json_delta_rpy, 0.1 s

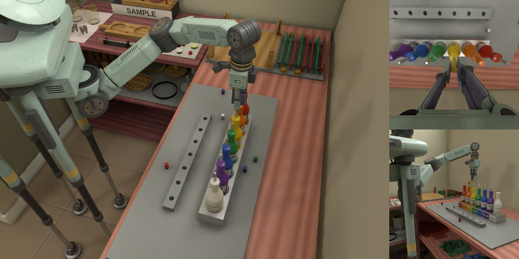R 741 -157 286, 0 0 -100, 40 92 0, 13. Base. Camera 554 -883 981, 4 67 -74, 99 -10 -4

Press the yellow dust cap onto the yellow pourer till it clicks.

{"arm": {"position": {"x": 0.2, "y": 0.6, "z": -7.0}, "grip": 0.00}}
